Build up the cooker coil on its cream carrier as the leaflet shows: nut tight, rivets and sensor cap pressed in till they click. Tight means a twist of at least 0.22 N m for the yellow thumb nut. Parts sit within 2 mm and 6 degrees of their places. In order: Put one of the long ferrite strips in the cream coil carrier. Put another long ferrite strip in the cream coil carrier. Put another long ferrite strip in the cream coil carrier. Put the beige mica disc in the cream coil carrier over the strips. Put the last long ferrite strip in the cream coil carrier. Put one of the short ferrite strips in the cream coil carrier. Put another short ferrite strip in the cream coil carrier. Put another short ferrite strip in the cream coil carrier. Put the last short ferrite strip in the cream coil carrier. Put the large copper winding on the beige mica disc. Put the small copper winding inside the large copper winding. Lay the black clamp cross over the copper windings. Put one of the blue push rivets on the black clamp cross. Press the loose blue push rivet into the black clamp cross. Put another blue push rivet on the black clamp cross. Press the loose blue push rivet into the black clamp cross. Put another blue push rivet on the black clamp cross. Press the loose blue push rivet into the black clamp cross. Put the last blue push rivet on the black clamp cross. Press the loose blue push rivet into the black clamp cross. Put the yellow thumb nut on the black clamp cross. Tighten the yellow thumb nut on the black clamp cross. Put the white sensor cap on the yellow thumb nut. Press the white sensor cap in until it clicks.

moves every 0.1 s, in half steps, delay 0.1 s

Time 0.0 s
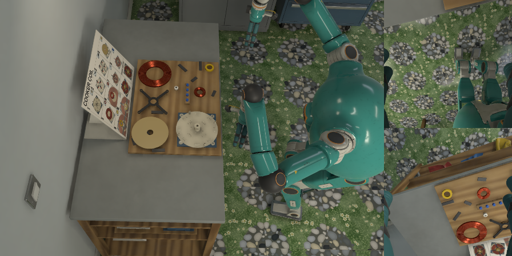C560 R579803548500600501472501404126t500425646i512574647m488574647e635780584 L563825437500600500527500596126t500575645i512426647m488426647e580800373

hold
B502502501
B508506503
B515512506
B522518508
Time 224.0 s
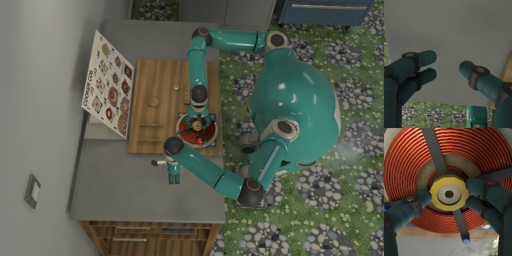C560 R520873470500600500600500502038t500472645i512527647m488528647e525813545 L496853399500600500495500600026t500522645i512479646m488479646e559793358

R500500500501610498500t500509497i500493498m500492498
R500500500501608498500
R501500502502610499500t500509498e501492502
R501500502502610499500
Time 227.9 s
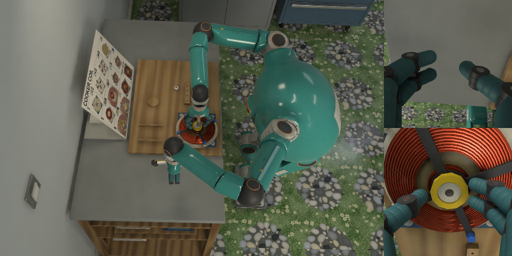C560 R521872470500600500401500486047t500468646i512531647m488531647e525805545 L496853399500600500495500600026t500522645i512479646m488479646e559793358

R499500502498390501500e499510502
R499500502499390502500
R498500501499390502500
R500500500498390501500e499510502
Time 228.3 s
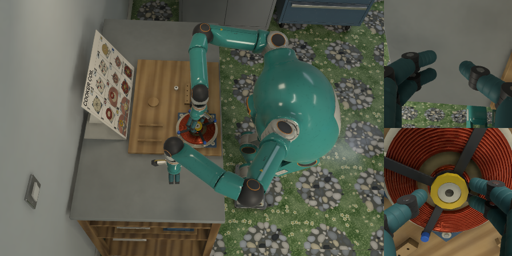C560 R521872470500600500443500418047t500467646i512532647m488532647e525807545 L496853399500600500495500600026t500522645i512479646m488479646e559793358

R500500500500390500500
R498500501500392500500
R498500499498392501500e499506498
R498500499498390501500
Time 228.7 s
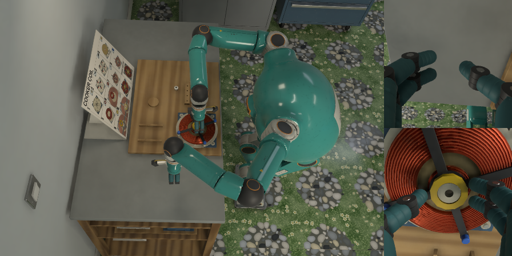C560 R521872470501600500523500403047t500467646i512532647m488532647e525810545 L496853399500600500495500600026t500522645i512479646m488479646e559793358

R500500500499390502500
R500502500498392501500e499506498
R499500498498392501500
R499500498499390502500
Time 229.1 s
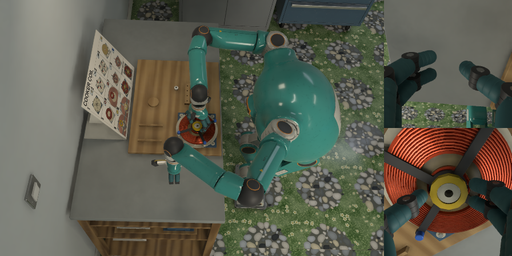C560 R521872470501600500587499451047t500467646i512532647m488532647e525811545 L496853399500600500495500600026t500522645i512479646m488479646e559793358

R499500498499390502500e499504498
R499500498498390501500
R499500498500390500500
R502500499501392502500e500502500
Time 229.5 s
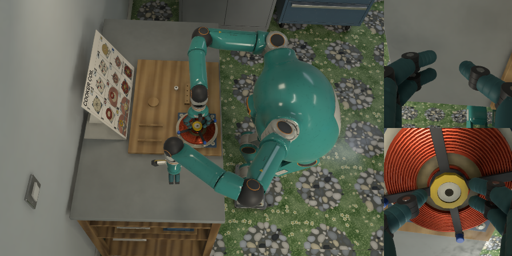C560 R520872470500600500594500533047t500467646i512532647m488532647e525813545 L497853399500600500495500600026t500522645i512479646m488479646e559793358

R502500499499392502500
R500502500498390501500
R502504499498398501500e500506500
R500500500498438501500
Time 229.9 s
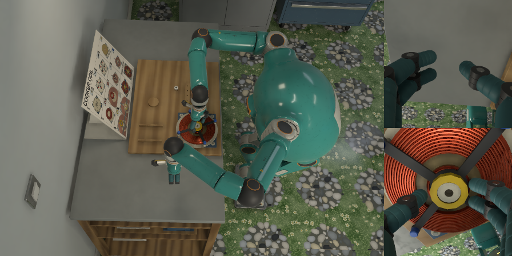C560 R521873470500600500540500592047t500467646i512532647m488532647e524814545 L497853399500600500495500600026t500522645i512479646m488479646e559793358

R500500500500478500500
hold
hold
R500498500500502500500t500504500i500496500m500496500
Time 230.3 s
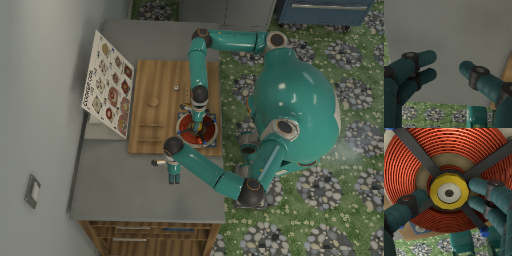C560 R521873470500600500522500598047t500467646i512532647m488532647e524814545 L496853399500600500495500600026t500522645i512479646m488479646e559792358

R500498500500504500500t500505500i500495500m500495500
R500500500500506500500t500505500i500495500m500495500
R500500500500514500500t500505500i500495500m500495500
R498500501500550500500t500501500i500499500m500499500
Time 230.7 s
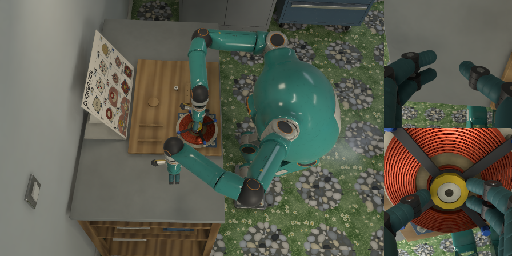C560 R521872470500600500526500597040t500471646i512528647m488529647e524814545 L496853399500600500495500600026t500522645i512479646m488479646e559792358

R498500499502588499500t500505499i500497499m500497499
R498502499502606499500t500508497i500494498m500494498e500494500
R500502500502610499500t500510497i500492498m500492498
R500500500500610500500m500492498
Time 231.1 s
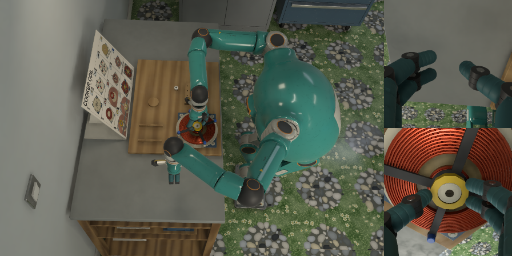C560 R520873470500600501580500560037t500473645i512528646m488528646e524814544 L496853399500600500495500600026t500522645i512479646m488479646e559793358

R498500501499610498500t500509498m500492499e501492502
R500500500501610498500
R500500500502610499500i500492499
R501502502502610499500
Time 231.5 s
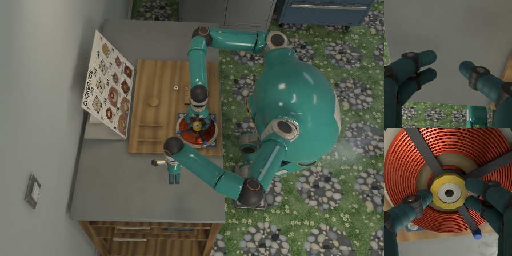C560 R520872470500600500598500481037t500473645i512527646m488527647e525812545 L497853399500600500495500600026t500522645i512479646m488479646e559793358

R501502502501610498500e501490504
R501502502501608498500
R500502500502610499500
R501502502502610499500t500507498i500494498m500494498
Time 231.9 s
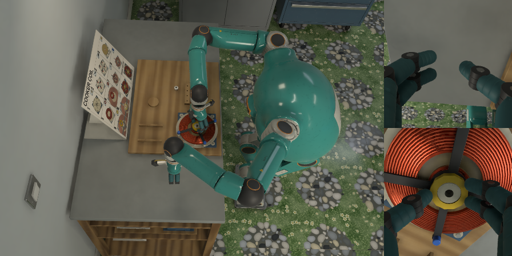C560 R521873470500600500552500414036t500473645i512527647m488527647e525811545 L497853399500600500495500600026t500522645i512479646m488479646e559793358

R501502502502610499500e501490504
R501502502502610499500
R502500499500610500500
R502500499500610500500e501492504
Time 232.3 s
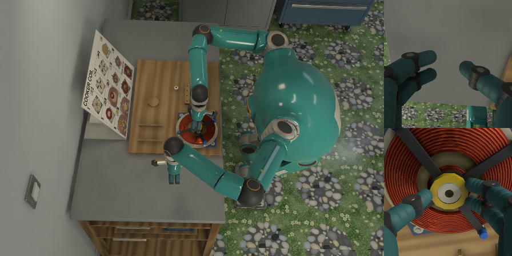C560 R521873470500600500471500404037t500473645i512527646m488527646e525809545 L497853399500600500495500600026t500522645i512479646m488479646e559793358

R500502500501608498500
R502500499501610498500e501488498
R502500499502610499500
R502502499502610499500
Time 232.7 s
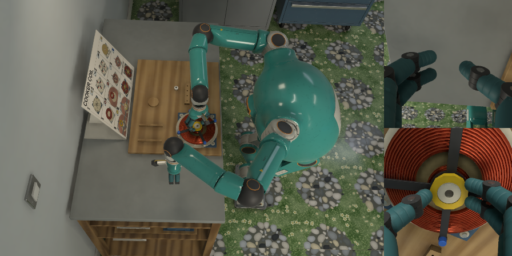C560 R521873470500600500409500458037t500473645i512527646m488527646e525807545 L496853399500600500495500600026t500522645i512479646m488479646e559793358

R502500499500610500500e502488499
R500500500500610500500
R500502500501610498500e503484495
R499502498501610498500t500505499i500496499m500496499
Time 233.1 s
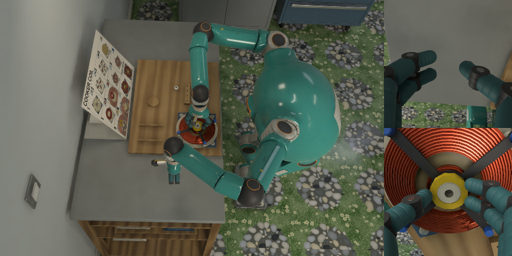C560 R521873470500600500413500548037t500473645i512527646m488527646e526804544 L496853399500600500495500600026t500522645i512479646m488479646e559793358

R501500498502610499500
R500500500502610499500
R500502500502602499500e505476494
R500500500500562500500
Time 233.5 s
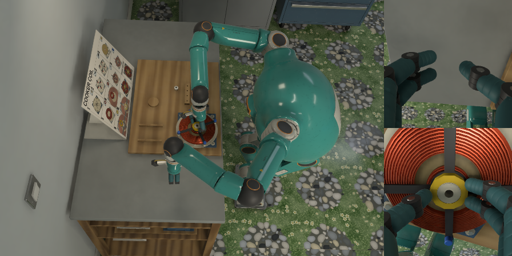C560 R521873470500600500467500594037t500473645i512527646m488527646e526802544 L496853399500600500495500600026t500522645i512479646m488479646e559793358

R500500500500522500500
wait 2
Rt500504500i500497500m500497500
R500498500t500501500i500499500m500499500
R500498500500498500500t500499500i500501500m500501500
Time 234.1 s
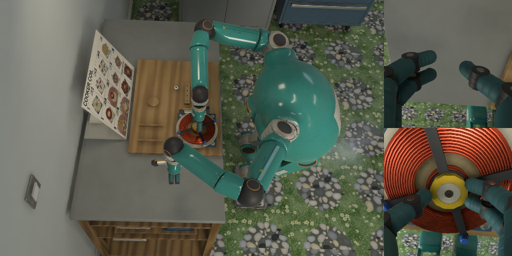C560 R521873470500600500485500599037t500473645i512527646m488527646e526799543 L496853399500600500495500600026t500522645i512479646m488479646e559793358

R500498500500488500500t500498500i500502500m500502500
R500498500500452500500t500497500i500504500m500504500e500500500
R500500500498416501500t500497500
R502500499498400501500t500497500m500502500
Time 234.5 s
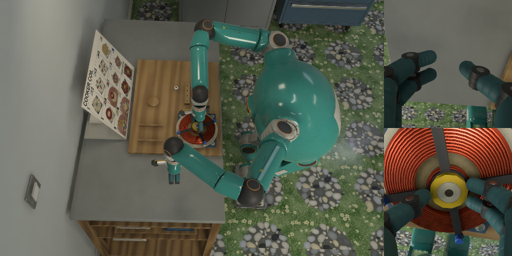C560 R521872470500600500468500595041t500471646i512529647m488529646e526799543 L496853399500600500495500600026t500522645i512479646m488479646e559793358

R501500502498396501500t500497500m500501500e497514505
R500500500498396501500
R500500500499398502500m500501500
R501502502499396502500e498510501
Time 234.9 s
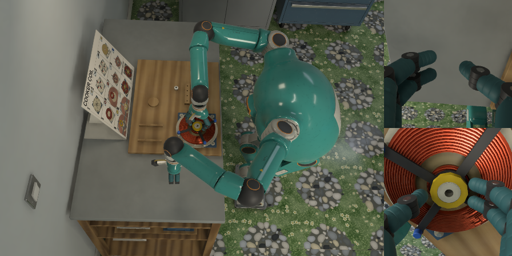C560 R521872470500600500411500545047t500468646i512531647m488531646e526802544 L496853399500600500495500600026t500522645i512479646m488479646e559792358

R501500502498396501500
R500498500498396501500
R498500501498396501500
R498502501500396500500e499508502
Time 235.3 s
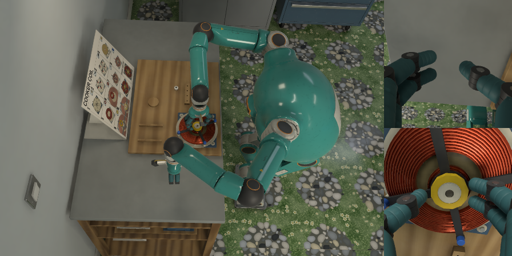C560 R521872470500600499405500468047t500467646i512531647m488532646e525805545 L496853399500600500495500600026t500522645i512479646m488479646e559793358

R500502500501404502500
R500502500501440502500
R500500500500480500500
hold
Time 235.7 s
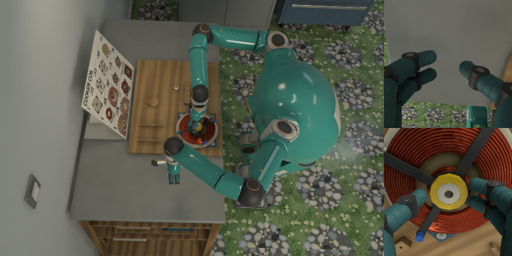C560 R521873470500600500444500417047t500467646i512531647m488532646e525807545 L497853399500600500495500600026t500522645i512479646m488479646e559793358

hold
Rt500505500i500496500m500496500
R500500500500502500500i500495500m500495500
R500500500500504500500t500505500i500495500
R500500500500514500500t500505500i500495500m500496500
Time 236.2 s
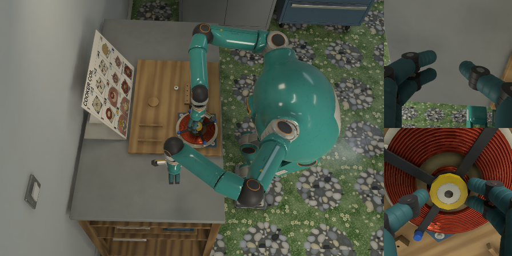C560 R521873470500600500444500417042t500470646i512529647m488529646e525807545 L496853399500600500495500600026t500522645i512479646m488479646e559793358

R500500500500548500500t500501500i500499500m500496500
R500502500500582500500t500502500m500499500e502488499
R500502500502598499500t500505498i500496499m500497499
R500500500502600499500t500507498i500495499
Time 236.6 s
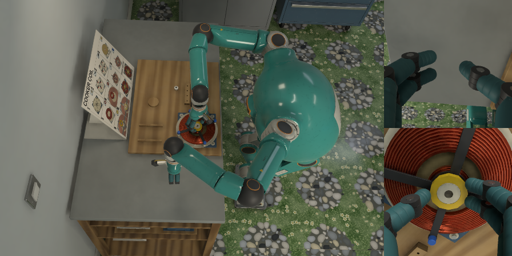C560 R521873470500600500419500441039t500471646i512527647m488527647e525806545 L496853399500600500495500600026t500522645i512479646m488479646e559793358

R500502500499602498500t500507498m500496499
R500502500499602498500i500495499e502488499
R499502498502600499500
R499500498502600499500
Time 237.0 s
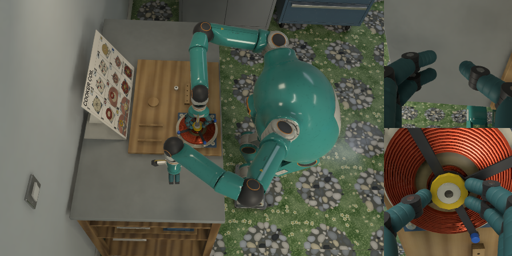C560 R521873470500600499401500514037t500472645i512527647m488527646e526804545 L496853399500600500495500600026t500522645i512479646m488479646e559793358

R500502500502602499500e502488493
R500502500501600498500
R499502498501600498500
R500502500502594499500e503484497
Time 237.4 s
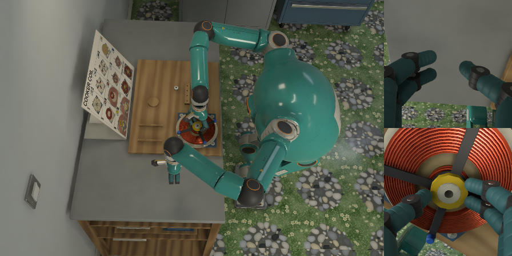C560 R521873470500600500438500579037t500473645i512527647m488527646e526801544 L497853399500600500495500600026t500522645i512479646m488479646e559793358

R500502500500560500500
R500502500500520500500
hold
Rm500495499
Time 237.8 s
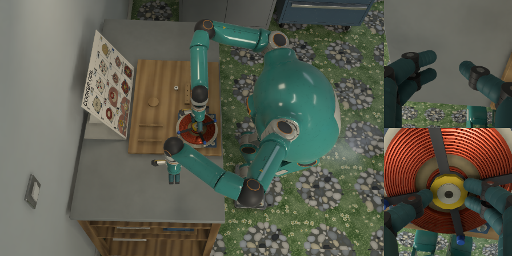C560 R521873470500600500479500598035t500474645i512526646m488527646e526799543 L497853399500600500495500600026t500522645i512479646m488479646e559793358

R502502499t500503499i500498499m500496499
R502500499t500501500i500499500m500499500
Rt500499500i500501500m500501500
R502498499500498500500t500498500i500502500m500503500
R502498499500490500500t500496500i500504500m500504500
R502498499500456500500t500496500i500504500m500504500
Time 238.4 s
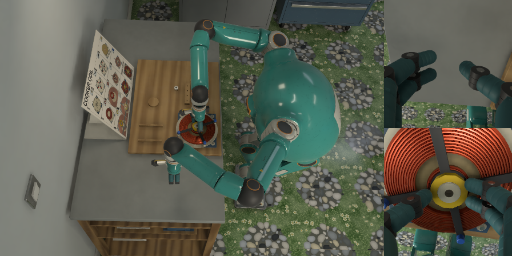C560 R521872470500600500476500597039t500472645i512528646m488529646e527799543 L496853399500600500495500600026t500522645i512479646m488479646e559793358

R502500499498420501500t500496500i500504500m500502500
R501500502498406501500t500497500e498510507
R501500502498404501500
R500500500499402502500
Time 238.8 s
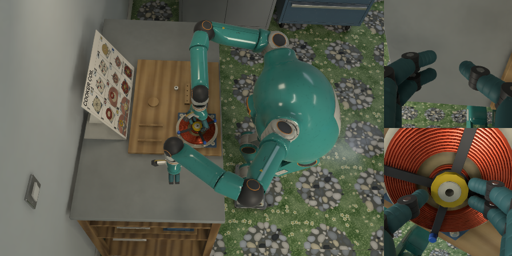C560 R521872470500600500427500569046t500468645i512531646m488531646e526801544 L496853399500600500495500600026t500522645i512479646m488479646e559793358

R500500500499402502500i500501500e499508502
R501502502500402500500m500501500
R501502502500408500500
R500502500498444501500t500499500
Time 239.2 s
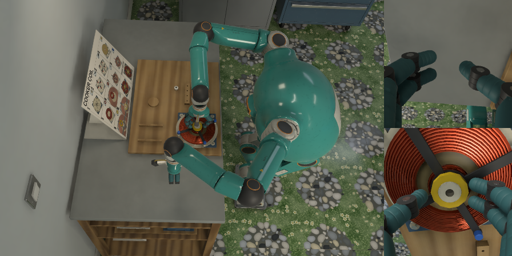C560 R521872470500600500400500501047t500468645i512532646m488532646e526803544 L497853399500600500495500600026t500522645i512479646m488479646e559793358

R500500500500480500500
hold
hold
R500506500
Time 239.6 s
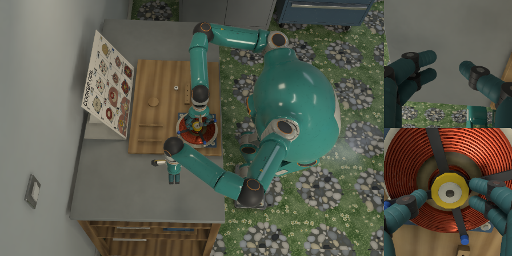C560 R521872470500600500401500484048t500467645i512532646m488532646e525805545 L496853399500600500495500600026t500522645i512479646m488479646e559793358

R500510500
hold
hold
Rt500503500i500496500m500496500
Rt500504500
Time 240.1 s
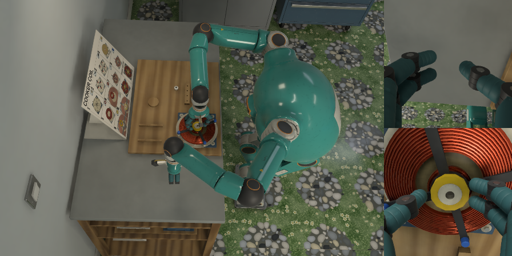C560 R521873470500600500401500485048t500467645i512532646m488532646e525806544 L497853399500600500495500600026t500522645i512479646m488479646e559793358

R500502500500502500500m500495500
Rt500504500i500496500m500495500
R500502500500502500500t500504500i500496500m500501500
R500502500500504500500
